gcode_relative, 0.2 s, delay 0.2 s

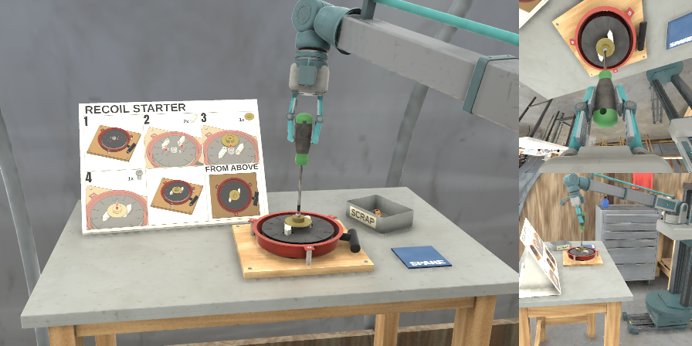R 857 466 1105, -25 13 -96, -36 -93 -3, 32. Camera -147 706 1341, 95 -14 -29, -15 -99 1

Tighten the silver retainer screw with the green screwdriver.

G91 G1 X-0.5 Y0.1 Z0.0 A-0.2 B0.3 C0.1 S0.4
